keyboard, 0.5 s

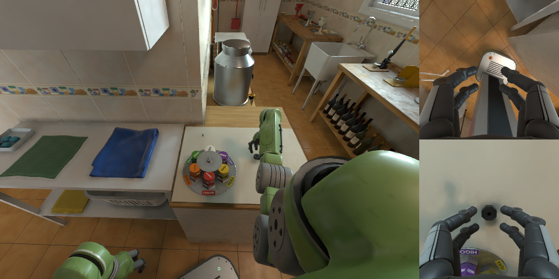R 268 695 536, 0 100 -1, 55 -1 -84, 41, tips 18 -29 146, 18 28 146, -18 28 146, -18 -28 146. L -264 678 26, 0 100 0, 67 0 74, 40, tips 18 28 147, 18 -28 146, -18 -28 146, -18 28 147. Base. Camera 754, 0 74 68, 100 0 0

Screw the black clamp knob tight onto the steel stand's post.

R> f9 s1 e1 x9 thumb 0 5 0 index 0 -4 0 middle 0 -4 0 ring 0 4 0 L> x1
